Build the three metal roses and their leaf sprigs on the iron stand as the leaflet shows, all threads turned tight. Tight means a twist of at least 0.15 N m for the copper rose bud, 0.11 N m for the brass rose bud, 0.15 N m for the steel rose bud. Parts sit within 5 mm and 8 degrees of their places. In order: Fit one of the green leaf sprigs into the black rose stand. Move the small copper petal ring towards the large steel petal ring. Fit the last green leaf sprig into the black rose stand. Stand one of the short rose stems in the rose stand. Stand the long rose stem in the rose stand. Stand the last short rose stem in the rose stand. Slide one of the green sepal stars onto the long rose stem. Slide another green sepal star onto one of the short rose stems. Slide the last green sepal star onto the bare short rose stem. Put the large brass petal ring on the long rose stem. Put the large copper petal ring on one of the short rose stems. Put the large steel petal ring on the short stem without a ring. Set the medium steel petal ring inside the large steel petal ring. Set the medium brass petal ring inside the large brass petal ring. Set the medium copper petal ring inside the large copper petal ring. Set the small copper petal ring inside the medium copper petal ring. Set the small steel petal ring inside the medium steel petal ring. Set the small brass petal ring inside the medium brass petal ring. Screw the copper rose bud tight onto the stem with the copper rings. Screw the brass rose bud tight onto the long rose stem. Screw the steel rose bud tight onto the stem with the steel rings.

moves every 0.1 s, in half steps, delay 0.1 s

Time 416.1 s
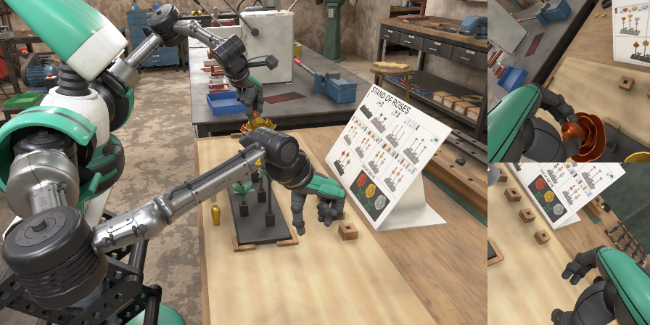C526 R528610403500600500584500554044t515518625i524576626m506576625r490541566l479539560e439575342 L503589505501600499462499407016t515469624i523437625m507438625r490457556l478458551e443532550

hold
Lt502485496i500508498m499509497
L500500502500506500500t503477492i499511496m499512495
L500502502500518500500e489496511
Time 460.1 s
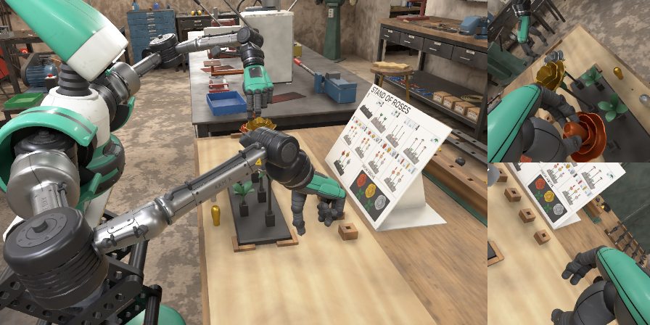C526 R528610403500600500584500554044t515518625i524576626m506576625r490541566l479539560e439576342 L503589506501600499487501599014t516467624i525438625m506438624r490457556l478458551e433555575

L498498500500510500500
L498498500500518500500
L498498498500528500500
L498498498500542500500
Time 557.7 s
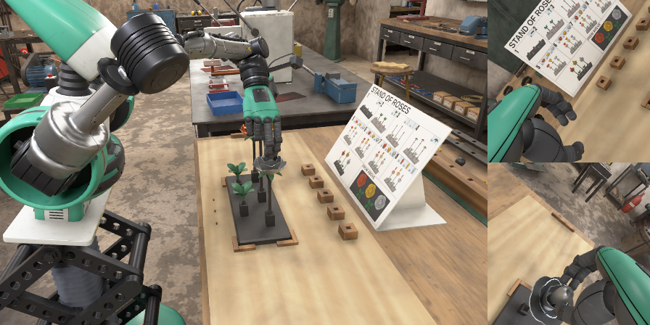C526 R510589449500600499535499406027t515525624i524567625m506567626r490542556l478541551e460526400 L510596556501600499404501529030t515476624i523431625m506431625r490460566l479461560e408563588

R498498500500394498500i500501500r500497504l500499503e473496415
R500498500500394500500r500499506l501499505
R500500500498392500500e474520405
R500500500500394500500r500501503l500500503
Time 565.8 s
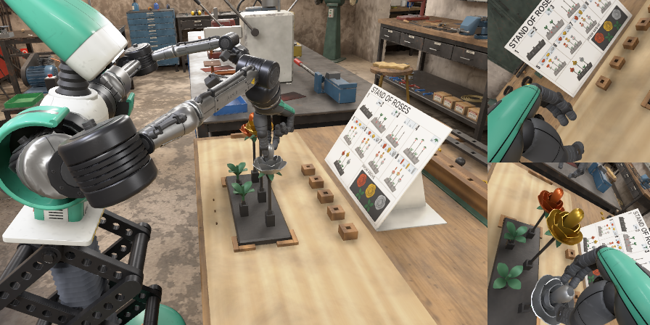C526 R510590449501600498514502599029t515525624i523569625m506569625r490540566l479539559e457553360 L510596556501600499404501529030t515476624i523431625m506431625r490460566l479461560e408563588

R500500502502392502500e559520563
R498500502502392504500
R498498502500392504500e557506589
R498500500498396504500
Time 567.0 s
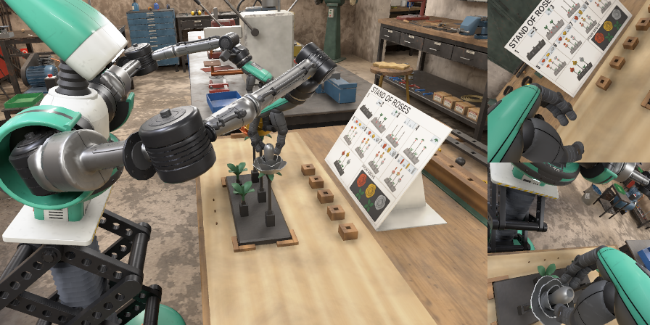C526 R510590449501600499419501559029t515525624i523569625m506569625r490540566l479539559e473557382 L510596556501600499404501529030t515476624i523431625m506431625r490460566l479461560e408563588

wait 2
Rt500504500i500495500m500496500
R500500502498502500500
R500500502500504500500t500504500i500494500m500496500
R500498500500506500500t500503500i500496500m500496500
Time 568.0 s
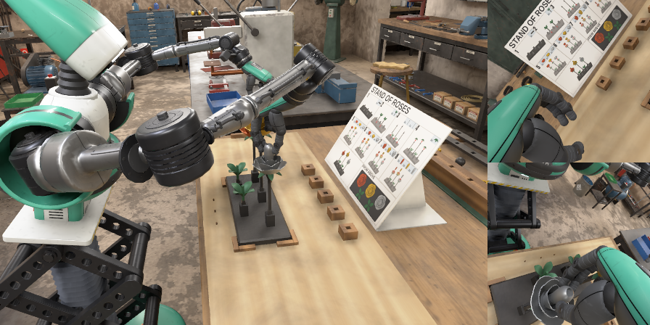C526 R510590450500600498434502575017t514530624i523561625m506562624r490540564l479540558e470556377 L510596556501600499404501529030t515476624i523431625m506431625r490460566l479461560e408563588

R498498498502602500500r500500497l501500497
R498498498502606498500t504525490i498486495r500500497e440486421
R500498500502608498500t504524491i498487495r500500497l500501498
R500498502502608498500t504522492r500500497l500500498
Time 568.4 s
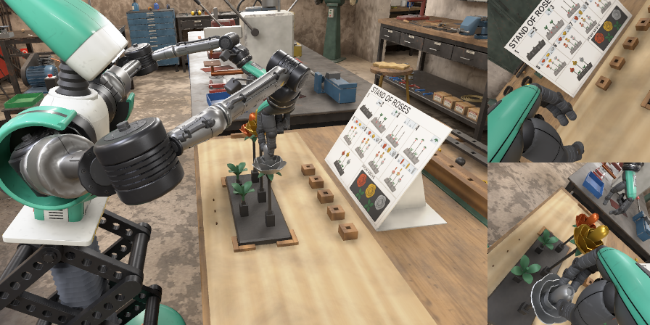C526 R510590449500600498501502600015t514532623i524562625m505561624r491540561l479540555e460554362 L510595556501600499404501529030t515476624i523431625m506431625r490460566l479461560e408563588

R498498502502606500500t504521492m501492496r500500497l500500498e450466464
R498498500502606500500t504520493i497488496m501493497l500501498
R500498500502608498500t504519493i497489496m500494497r499501498l500501498
R500498502500608498500t504518494
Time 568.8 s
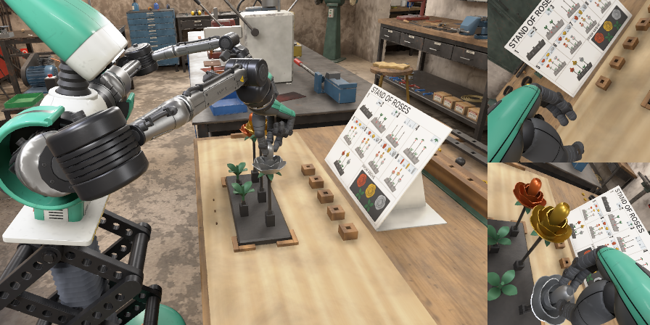C526 R510590449499600499570501572016t514531623i524562625m506561624r490540558l479541552e452546358 L510596556501600499404501529030t515476624i523431625m506431625r490460566l479461560e408563588

R500498502500606498500i498489496r500501499l500501499e498438540
R500498500500606498500r500502499
R500498500498608500500t504519494i498488496e514432578
R500498500498608500500e529448588
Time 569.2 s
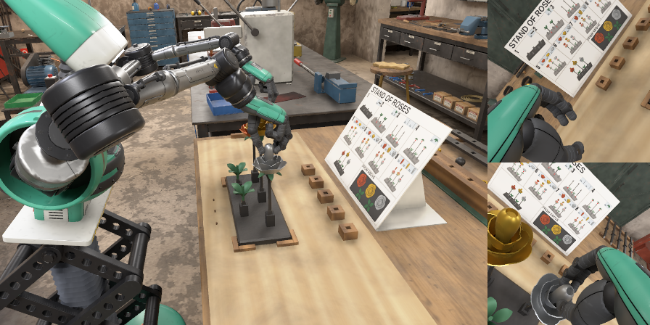C526 R510590449500600500600500505016t514531623i524562625m505561624r490542556l478542551e452534368 L510596556501600499404501529030t515476624i523431625m506431625r490460566l479461560e408563588

R502498500498608500500
R502498500498608500500
R500500500498608500500
R498498500498608500500e521482601
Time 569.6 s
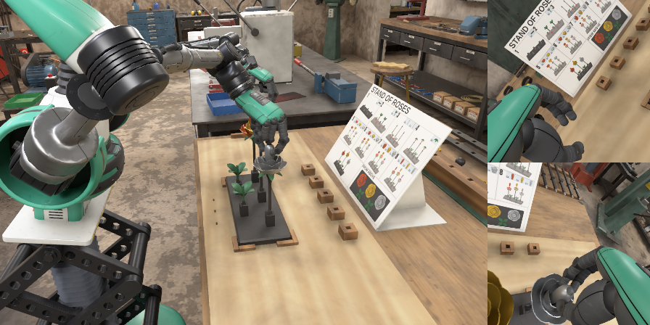C526 R510590449501600500576500434016t515532624i524562625m505561624r490542556l478542551e459528387 L510596556501600499404501529030t515476624i523431625m506431625r490460566l479461560e408563588

R498498500498608500500
R500498500498608500500e521504585
R500498498500606500500
R498498498500600502500
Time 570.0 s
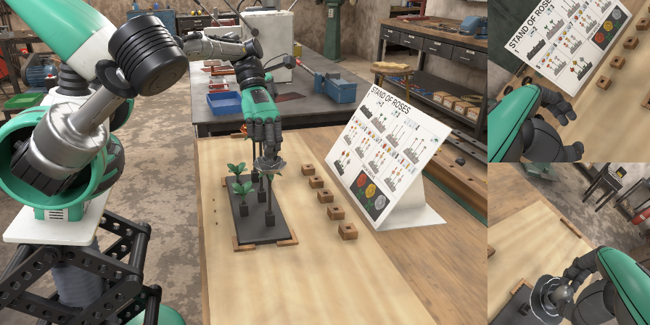C526 R510590449501600499509499400016t515531624i524562625m505561624r490542556l478542551e463528404 L510595556501600499404501529030t515476624i523431625m506431625r490460566l479461560e408563588

R498500498500564502500
hold
R498498500500504500500t503515495i498489496m501496499r500501499
Rt503512497i498491497m501497500
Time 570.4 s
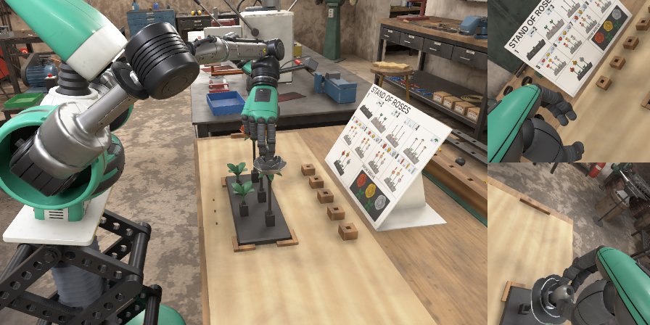C526 R510590449501600499481499402016t515531624i524562625m506561624r490543556l478542551e465531407 L510596556501600499404501529030t515476624i523431625m506431625r490460566l479461560e408563588

Rt503512496
hold
hold
R500498498
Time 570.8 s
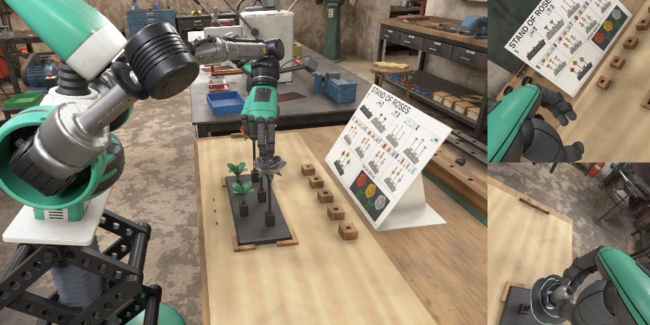C526 R510590449500600499481499402017t515531624i523562625m506562625r490543556l478542551e465531407 L510596556501600499404501529030t515476624i523431625m506431625r490460566l479461560e408563588

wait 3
R500498500500498500500t501507498i499495498m500498499
R500498500500496500500t499500500i500499500m500499500
R500498500500490500500t500499500i500501500m500501500e492492499
R500498500500478498500t500499500i500502500m500502500
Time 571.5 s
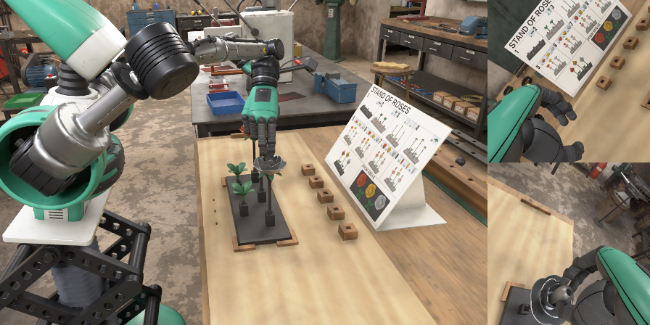C526 R510590449500600499484499401019t515529624i524563626m506562625r490543556l478542551e465530407 L510596556501600499404501529030t515476624i523431625m506431625r490460566l479461560e408563588

R498500500500446498500t500499500i500502500m500503500
R498498500500416500500t500498500i500503500m500503500
R498498498500398500500t500497500i500503500m500503500e477480439
R500498498498396500500i500503500m500503500r500498502l500499502
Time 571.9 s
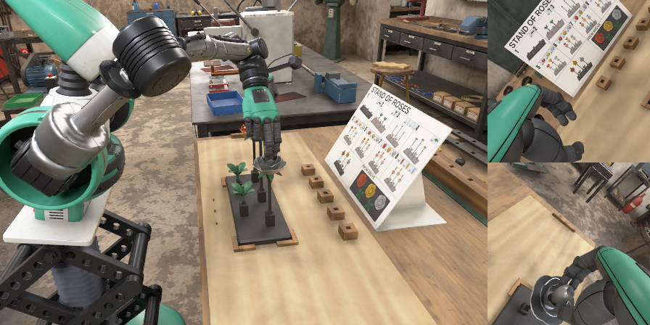C526 R510590449500600499535499406025t515527624i524567625m506566625r490543556l478542551e461527399 L510596556501600499404501529030t515476624i523431625m506431625r490460566l479461560e408563588

R500498500498396500500i500502500r500499504l501498503
R500500500500396500500m500502500r500497505l501498505e474508409
R500500500500394500500r500499506l500499503
R498500500500394500500
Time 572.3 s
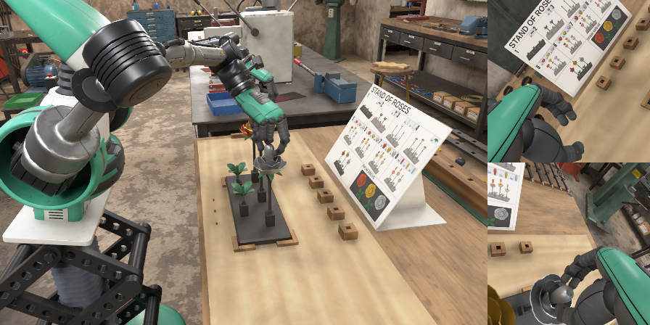C526 R510590449500600498590499456028t514526624i524568625m506569625r490540562l479540556e456528381 L510596556501600499404501529030t515476624i523431625m506431625r490460566l479461560e408563588

R498500500502396500500r500501503l500500502e475546403
R500500500502396500500r500500502
R500500498500396500500r500500502
R500500498500396500500l500500502e485560438
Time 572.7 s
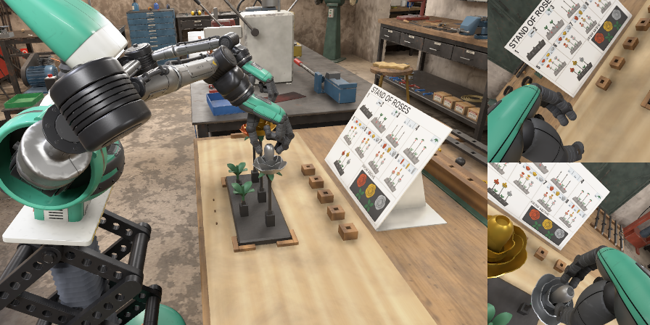C526 R510590449500600498596500529029t514525624i524568625m506569625r490540565l478539558e452539363 L510595556501600499404501529030t515476624i523431625m506431625r490460566l479461560e408563588

R502500498502396500500
R502498500502396500500
R502500498502396502500l501500501
R502500500502394502500e529536509
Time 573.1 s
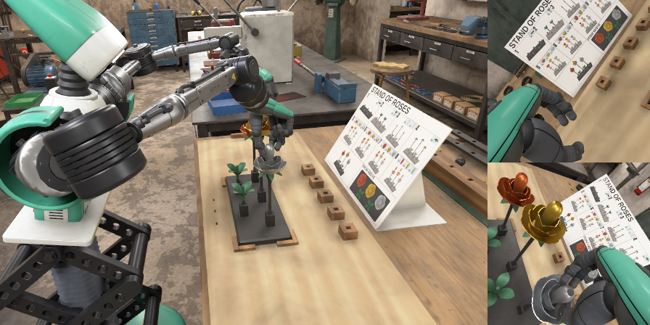C526 R510590449501600498551501586029t514525624i524568625m506569625r490541566l478539559e453550357 L510595556501600499404501529030t515476624i523431625m506431625r490460566l479461560e408563588

R500500500502394502500
R500498502500394502500
R500500500500394504500e558520561
R500500502500394504500
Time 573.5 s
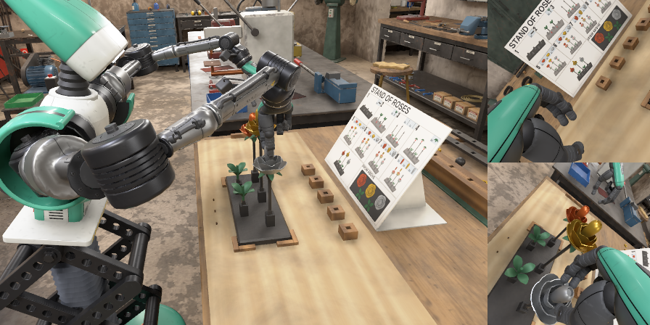C526 R510590449502600498478502598029t514525624i524568625m506569625r490541566l479539560e463555366 L510595556501600499404501529030t515476624i523431625m506431625r490460566l479461560e408563588

R498500502500394502500
R498502502498402502500e549506586
R498500502498436504500
hold
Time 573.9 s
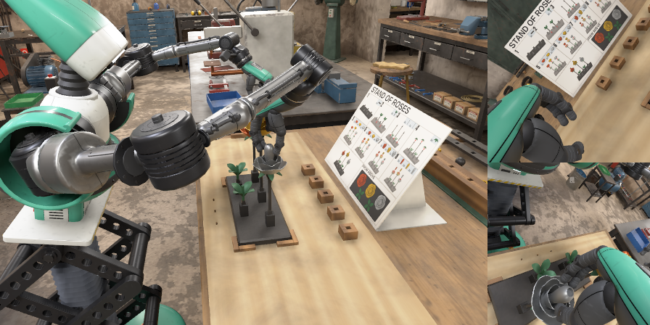C526 R510590449501600499424502565029t514525624i524568625m506569625r490541566l479539560e472557380 L510596556501600499404501529030t515476624i523431625m506431625r490460566l479461560e408563588

hold
R498500498500500502500
hold
Rt501501500i500497500m500498500
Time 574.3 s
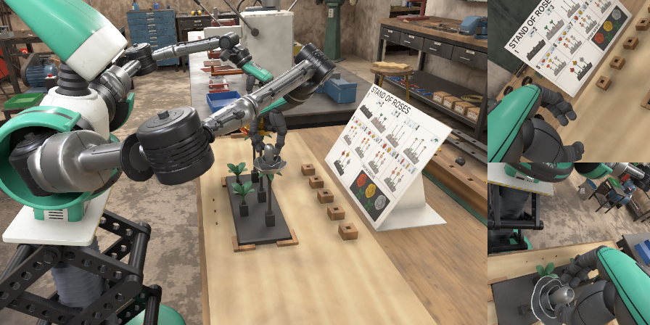C526 R510590449500600499423501564029t514525624i524568625m506569625r490541566l479539560e472557381 L510596556501600499404501529030t515476624i523431625m506431625r490460566l479461560e408563588

R500498500t501503500i500495500m500495500
R502498500500502500500i500495500
R502498500500504500500t500503501i500495500m500495500
R500500500500506500500t500503501m500496500
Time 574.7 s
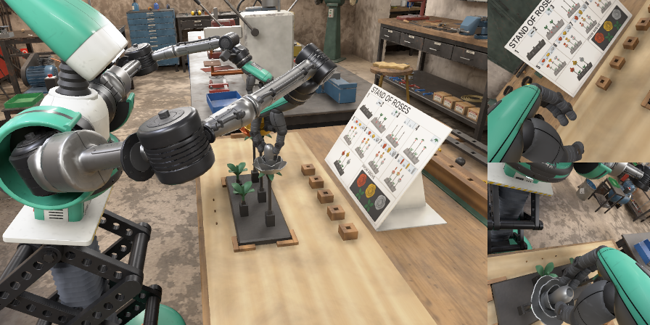C526 R510590449500600499424501565021t515528624i524563626m506564625r490541566l479539560e472557381 L510596556501600499404501529030t515476624i523431625m506431625r490460566l479461560e408563588

R498500500500512500500t500504500i500499500
R498500500500524500500t501512496i499494498m500495498r500500499l500500499
R498500500500554498500t502523491i498488495m499490495r500500497l500500497e475494451
R498500498500584498500t503524491i498487495m499489495
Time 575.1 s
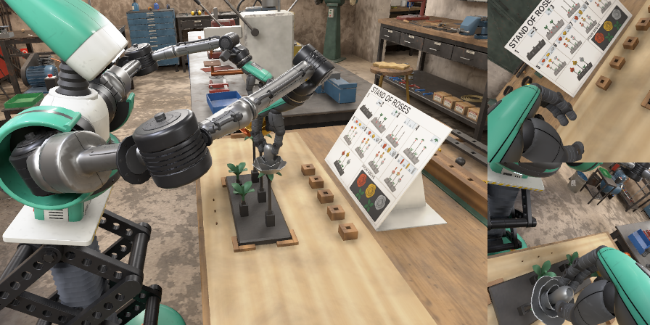C526 R510590449500600498438501578016t514530624i524561625m506562625r490541565l479539558e470557376 L510596556501600499404501529030t515476624i523431625m506431625r490460566l479461560e408563588

R498498498502600500500t503523492r500500497l501500497e445488419
R498498498502604500500r500500497
R500498500502606500500t504522492i498488496l500500498
R500498500502606498500t504521493m500491496r500500497l500500498e445474452
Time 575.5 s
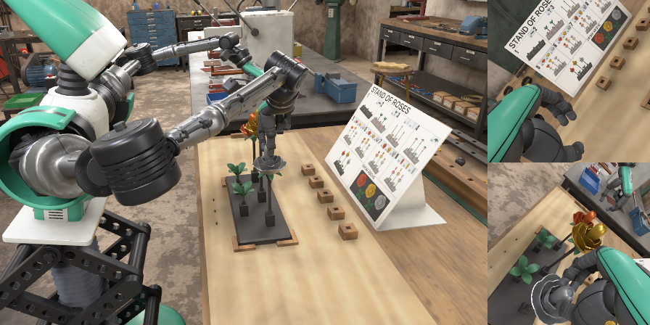C526 R510590449500600498506502600016t514531624i524561625m505561625r491540561l479540555e459554361 L510596556501600499404501529030t515476624i523431625m506431625r490460566l479461560e408563588

R500498500502606498500t504520494i498489497l500500498
R498498500502604498500t503519494m500491497r500501497l500501498
R498498502500604498500t503518494m500492497l500501498e475452503
R500500500500606500500t503516495i498490497r499501498
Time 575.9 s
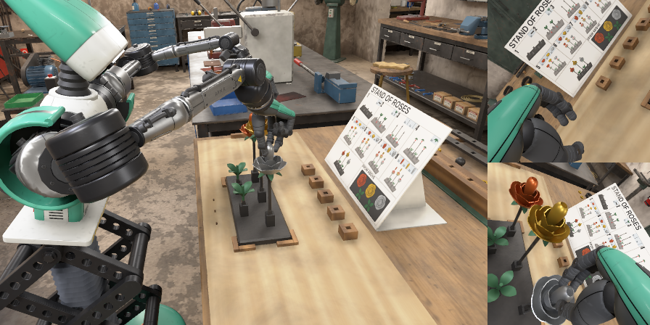C526 R510590449500600499572501570016t515531624i524561626m506561625r491541558l479540552e452546358 L510595556501600499404501529030t515476624i523431625m506431625r490460566l479461560e408563588

R500500500500606500500t503515495i498491497m500493497l500501499e499436542
R500500500500606498500t503514496m500494497r499501499l500501499
R500500500498606498500t502513496i499492497e516434576
R500500500498606500500m500494498r500502499
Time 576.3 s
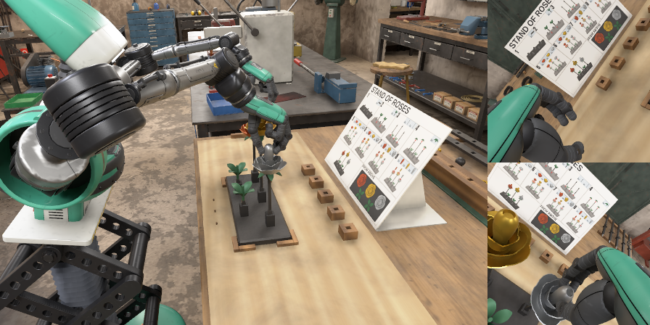C526 R510590449500600500600500502016t515530624i524561625m506561625r490542556l478542551e453534368 L510596556501600499404501529030t515476624i523431625m506431625r490460566l479461560e408563588

R500500500498606500500t503514496e523448599
R500500500498606500500t503516495i498491497m500493497
R500498500498606500500t503517495e523474601
R500500500500606502500
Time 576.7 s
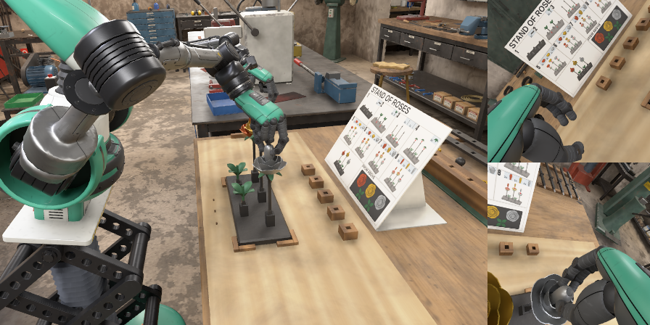C526 R510590449501600500575499434016t515530624i524561625m506561625r490543556l478542551e457526388 L510596556501600499404501529030t515476624i523431625m506431625r490460566l479461560e408563588

R500500500500606502500i498490497e524498589
R500498500498604502500
R498498500498604500500
R498500500500598500500e522522557
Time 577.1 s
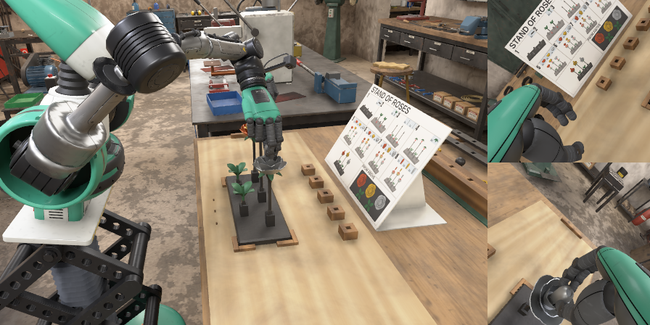C526 R510590449501600499510499401016t515530624i524561625m506561625r490543556l478542551e462528404 L510596556501600499404501529030t515476624i523431625m506431625r490460566l479461560e408563588

R498498500500562500500
R500498500500524500500
R498498498500504500500
hold
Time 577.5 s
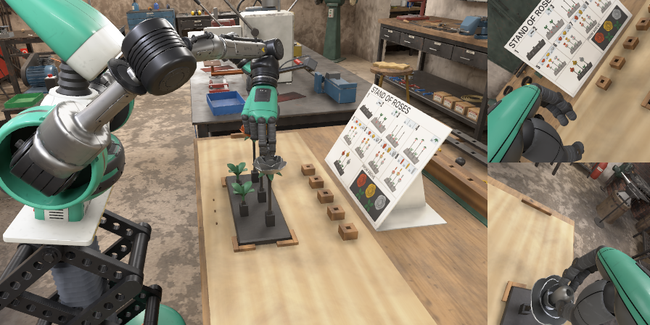C526 R510590449501600499482499402016t515530624i524561625m506561625r490543556l478542551e464529408 L510596556501600499404501529030t515476624i523431625m506431625r490460566l479461560e408563588

hold
hold
R500498500500498500500t503512497i499493498m500495499
R500498500500496500500t501504499i500498499m500498499
R500500500500490500500t500499500i500501500m500501500
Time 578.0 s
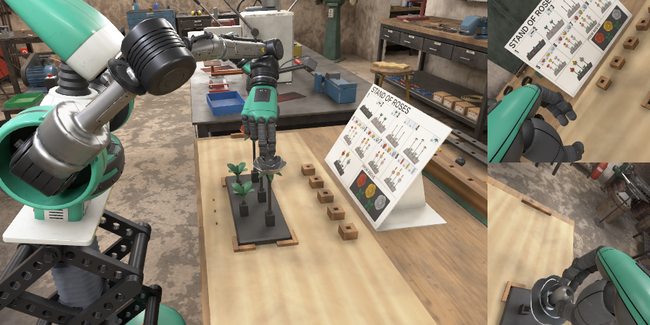C526 R510590449501600499483499401017t515530624i524561626m506561625r490543556l478542551e464529408 L510596556501600499404501529030t515476624i523431625m506431625r490460566l479461560e408563588

R500500500500478500500
R500500500500446500500t500499500i499502500m500502500
R500498500500416500500t500498500i500502500m500503500
R498498500500400500500t500495500i500506500m500505500r500499501l500499501e475480437
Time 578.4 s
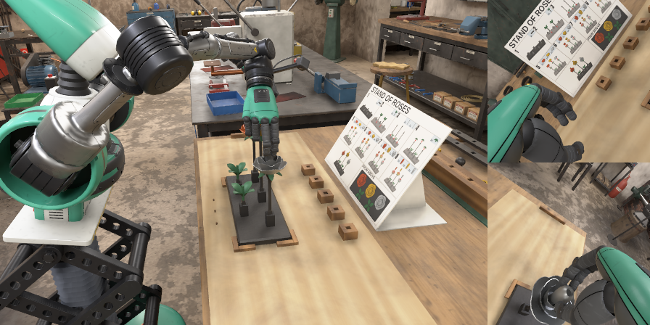C526 R510590449501600499519499402022t515528624i524564626m506564625r490543556l478542551e462527403 L510596556501600499404501529030t515476624i523431625m506431625r490460566l479461560e408563588

R498498500500396500500t500496500r500500503l501498503
R498500500500396500500t500499500m500503500r500499504l501498505e473496417
R500500500500396500500r500498507
R500500500500396498500e474520405
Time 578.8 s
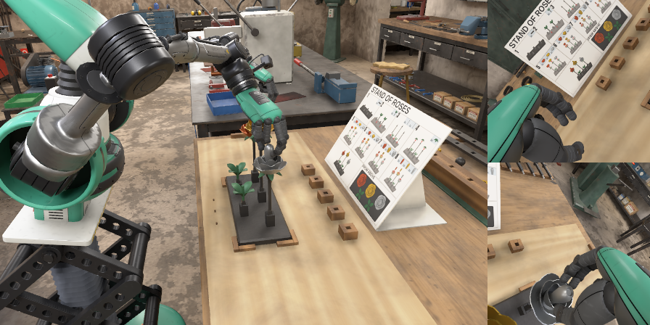C526 R510590449500600499580499440029t515525624i524569626m506568625r490542561l479539556e457527386 L510596556501600499404501529030t515476624i523431625m506431625r490460566l479461560e408563588

R500498498500396498500r500500503l500500502
R498498500500396500500r500500502
R498500500500398500500l500500502e477554413
R500500498500398500500
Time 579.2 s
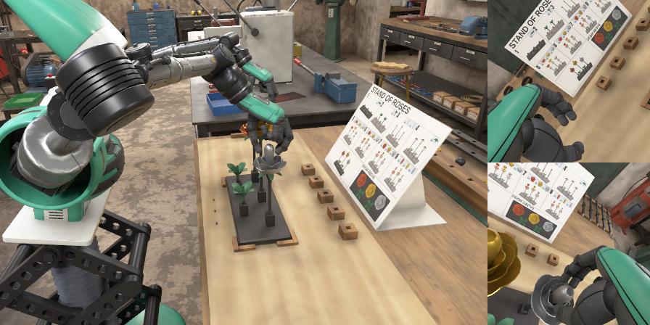C526 R510590449501600498599500510029t515525624i524569626m506568625r490541565l478539558e453535367 L510596556501600499404501529030t515476624i523431625m506431625r490460566l479461560e408563588

R502500498500396500500r500499501l500500502
R502500498502396502500e495558453
R502500498502396502500
R500498500502396500500l501500500
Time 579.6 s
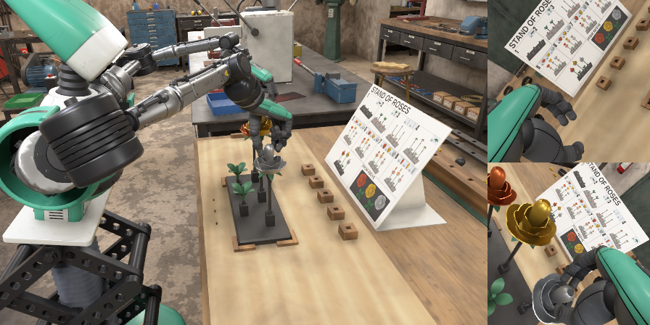C526 R510590449501600498566501575029t515525624i524569626m506568625r490540566l478539560e452546358 L510595556501600499404501529030t515476624i523431625m506431625r490460566l479461560e408563588

R500502500502396502500
R502502498500396502500e543534527
R502502500500396502500
R500500502500396502500e554514558
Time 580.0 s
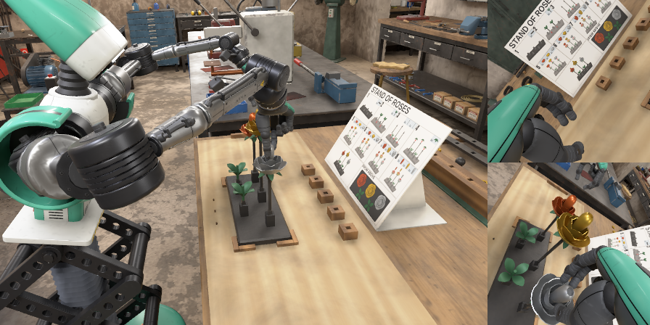C526 R510590449502600498498502600029t515525624i524569626m506568625r490540566l479539559e460554362 L510595556501600499404501529030t515476624i523431625m506431625r490460566l479461560e408563588

R498500502500396504500
R498498502500394504500
R498500502500402504500e551508586
R500500502500436502500
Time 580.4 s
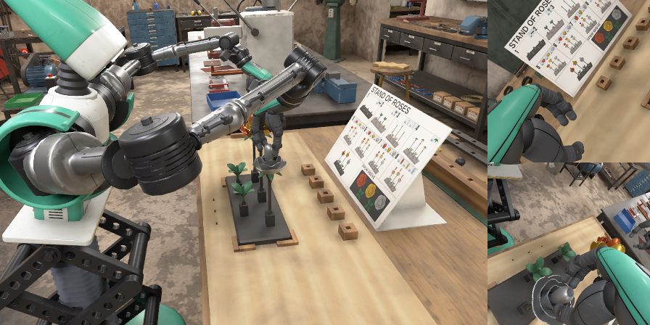C526 R510590449501600499432501573029t515525624i524569626m506569625r490540566l479539559e470556377 L510596556501600499404501529030t515476624i523431625m506431625r490460566l479461560e408563588

hold
hold
R496500498498500502500
hold
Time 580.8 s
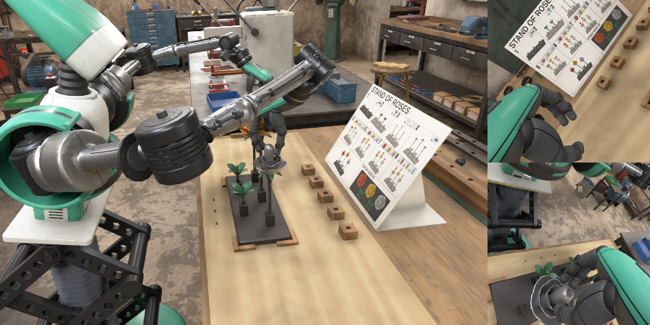C526 R510590449501600499424501565029t515525624i524569626m506569625r490540566l479539559e472556380 L510595556501600499404501529030t515476624i523431625m506431625r490460566l479461560e408563588

hold
hold
R500498500
Rt500505500i500494500m500495500
R502498500
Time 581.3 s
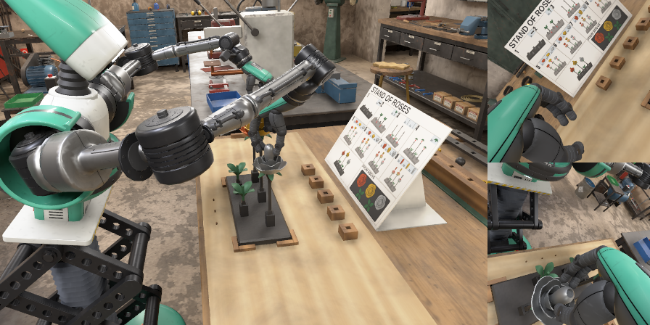C526 R510590449500600499424501565029t515525624i524569626m506568625r490540566l479539559e472556381 L510596556501600499404501529030t515476624i523431625m506431625r490460566l479461560e408563588

R502500500500502500500t500505500i500494500m500495500
R500500500500504500500t500504500i500496500m500496500
R498500500500510500500t500505499i499496499m500498499
R498500500500516500500t501518494i498491497m500493497r500501498l500500498
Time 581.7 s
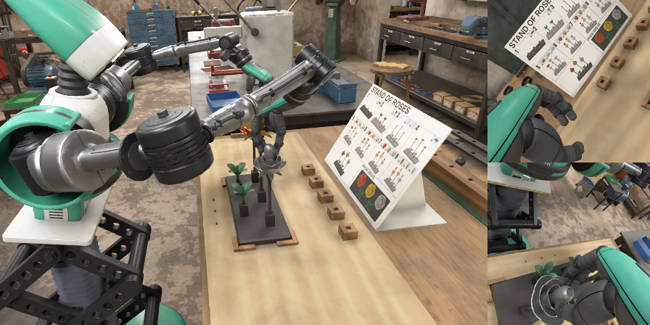C526 R510590449500600499426501567019t515529625i524562626m506563625r490540566l479539559e472556380 L510596556501600499404501529030t515476624i523431625m506431625r490460566l479461560e408563588

R498500500500538500500t503528489i497487495m499488494r500500497
R500498500500574498500t503523491i498489496m499490495r500500497l501500497e463492434
R500498498502602498500t503522492i498488496m499489496r500500497
R498498498502612498500t503520493r500500497l501501498e440484421
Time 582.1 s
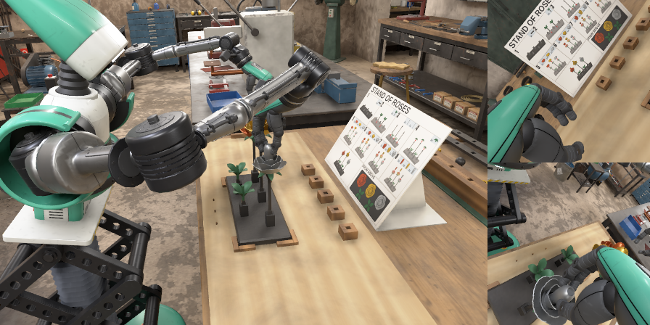C526 R510590449501600498455502589016t514532624i524561625m506562625r490540563l479539557e465555369 L510596556501600499404501529030t515476624i523431625m506431625r490460566l479461560e408563588

R498498498502612500500i498489496m500490496r500500497l500500498
R498498500502612500500t503518494i498490497m500491497r500500497l500500498e441470449
R500500502502612498500t503517495m500492497l500500498
R500500502502610498500t503516495i499491497r500501497l500501498
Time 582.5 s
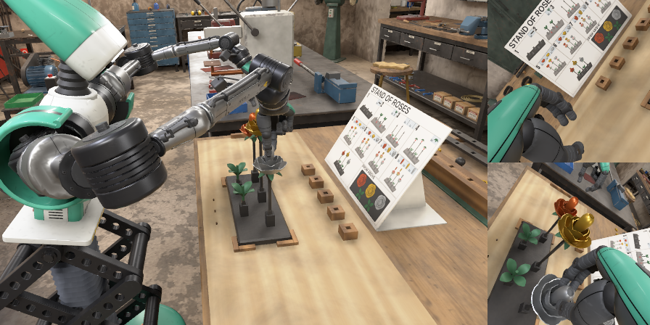C526 R510590449500600498533502594016t515531624i524561625m506562625r490540559l479540554e454550358 L510596556501600499404501529030t515476624i523431625m506431625r490460566l479461560e408563588

R500500500500606498500t502515495i499492497m500493497l500501498e473446505
R500500500500606500500t502514496
R500500500500608500500i498493498m500494498r499501499l500501499
R500500500500612500500t502515496i498492498
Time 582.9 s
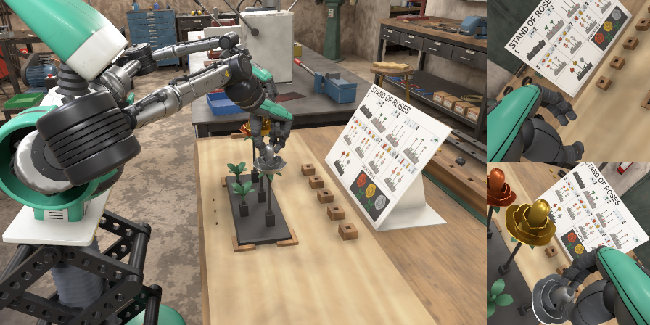C526 R510590449500600500589501545016t515531624i524561625m506562625r490541557l479541552e451539362 L510595556501600499404501529030t515476624i523431625m506431625r490460566l479461560e408563588

R502500498498612500500e527448579
R502500498498614500500m500493497r500502499
R500500498498614500500
R500500498496614500500t502513496i499493498m500494498
